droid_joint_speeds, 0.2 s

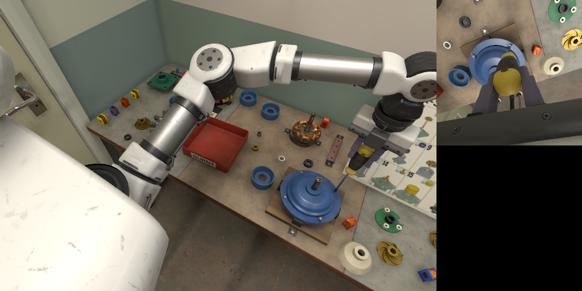R joints -1 114 89 78 67 96 -69, 673 -369 1028, 0 1 -100, -16 -99 -1, 30. Torso joints 572. Base. Camera 199 -266 1499, 54 34 -77, 53 -85 -1

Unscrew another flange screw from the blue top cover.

[0.01, 0.03, 0.04, -0.01, -0.05, -0.04, -2.10, 0.82, 0.001, 0.000, 0.000, 0.00]
